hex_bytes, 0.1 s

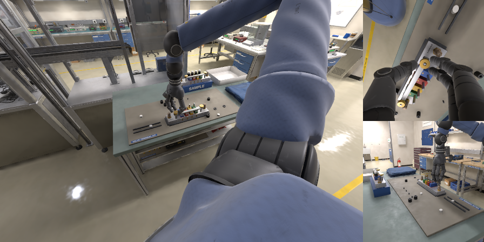R -33 478 583, 0 100 0, -72 0 70, 27, tips 0 -26 177, 15 24 178, -15 24 178. Base. Head -48 44. Camera 585, 0 70 72, 100 0 0

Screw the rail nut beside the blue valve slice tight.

7FF8017F1800800700D13800800800800800800800800800800800800800800
